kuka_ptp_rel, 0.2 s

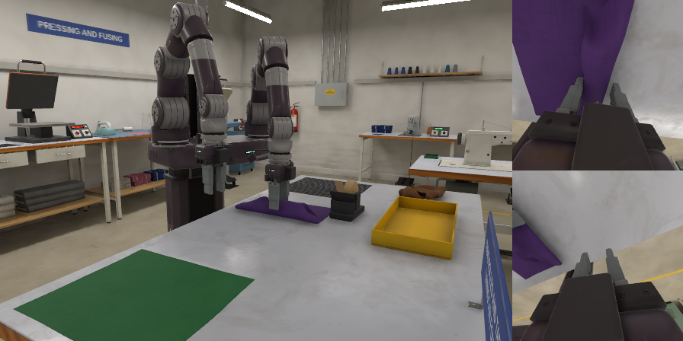R joints 1 10 29 119 -1 22 -7, 347 -193 961, -1 0 -100, 13 -99 0, 32. L joints -29 39 14 102 1 25 51, 402 -4 899, -1 0 -100, 38 -93 0, 52. Torso joints 741. Base. Camera 1190 -677 1195, -79 59 -19, 60 80 0

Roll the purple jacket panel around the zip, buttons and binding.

L: PTP_REL {A1 0.35, A2 -0.42, A3 0.29, A4 0.68, A5 0.00, A6 -0.37, A7 -0.35}
L: GRIP(48.6)
